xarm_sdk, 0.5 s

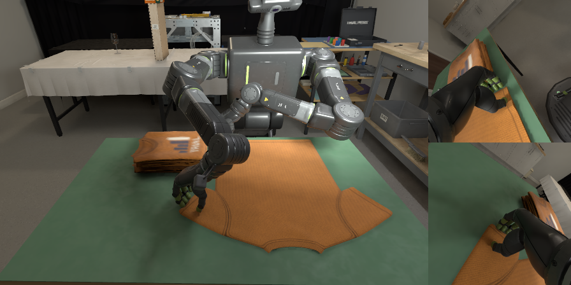R 615 -250 15, 1 1 -100, -42 -91 -1, 34, tips 15 23 124, 21 72 125, 4 73 125, -12 71 122, -27 73 109. L 268 -169 15, 0 0 -100, 0 100 0, 26, tips 15 -27 124, 21 -68 125, 4 -69 125, -12 -66 122, -28 -68 109. Base. Camera 1120 -164 510, -86 -3 -51, -3 100 -2
right.set_servo_cartesian([614.6, -249.9, 15.1, -179.4, -0.2, -24.8])
right.set_gripper_position(305)
right.move_thumb(15.5, 23.0, 124.0)
right.move_index(20.7, 71.6, 125.1)
right.move_middle(4.3, 73.2, 125.0)
right.move_ring(-12.1, 70.7, 121.7)
right.move_little(-27.5, 72.7, 109.2)
left.set_servo_cartesian([268.3, -168.7, 14.9, 179.7, -0.1, -179.9])
left.set_gripper_position(234)
left.move_thumb(15.2, -27.2, 123.8)
left.move_index(20.7, -67.9, 125.3)
left.move_middle(4.3, -69.3, 125.0)
left.move_ring(-12.1, -66.4, 121.5)
left.move_little(-28.0, -68.2, 109.1)
base.move(0.0, 0.0, 0.0)

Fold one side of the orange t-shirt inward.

right.set_servo_cartesian([616.1, -244.5, 12.8, -179.7, 0.0, -24.7])
right.set_gripper_position(0)
right.move_thumb(17.8, 57.3, 113.1)
right.move_index(20.0, 49.8, 119.6)
right.move_middle(4.3, 58.4, 121.5)
right.move_ring(-12.1, 62.6, 121.7)
right.move_little(-27.6, 63.9, 109.2)
left.set_servo_cartesian([268.3, -163.5, 12.1, 179.7, -0.2, -179.9])
left.set_gripper_position(47)
left.move_thumb(16.5, -47.3, 118.7)
left.move_index(20.7, -56.2, 122.7)
left.move_middle(4.1, -62.6, 123.9)
left.move_ring(-12.1, -61.7, 121.5)
left.move_little(-27.4, -63.7, 109.1)
base.move(0.0, 0.1, 0.0)
